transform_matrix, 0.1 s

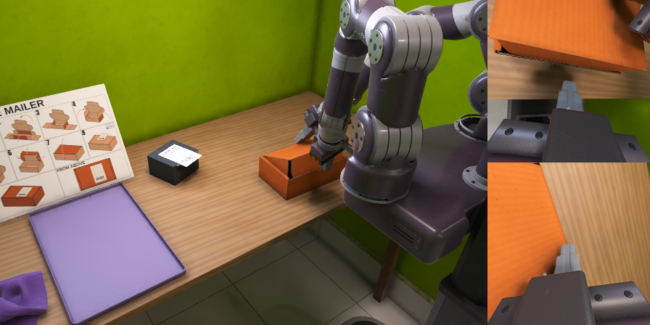R 516 -34 99, 46 31 -83, 89 -16 44, 0. L 346 16 115, 29 -29 -91, -1 -95 30, 0. Base. Camera -339 771 790, 68 -47 -56, -55 -83 2
right matrix: -0.006 0.887 0.463 0.516 0.937 -0.157 0.312 -0.034 0.349 0.435 -0.830 0.099; gripper: 0.000
left matrix: 0.958 -0.013 0.287 0.346 0.075 -0.953 -0.295 0.016 0.277 0.304 -0.912 0.115; gripper: 0.000
base: 0.000 0.000 0.000

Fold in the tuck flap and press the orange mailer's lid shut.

right matrix: -0.002 0.902 0.431 0.509 0.932 -0.155 0.328 -0.033 0.362 0.403 -0.841 0.103
left matrix: 0.934 -0.081 0.348 0.351 0.013 -0.966 -0.260 0.064 0.357 0.247 -0.901 0.138
